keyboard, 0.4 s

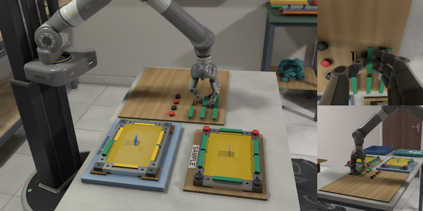R 168 746 1327, 5 100 -1, 98 -5 -21, 12, tips 0 -19 176, 30 16 178, 0 16 178, -30 17 178. Camera 782, -3 50 86, 100 5 0

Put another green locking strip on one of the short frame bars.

> r7 x12 thumb 0 5 -1 index 0 -2 0 middle 0 -3 1 ring 0 -1 0
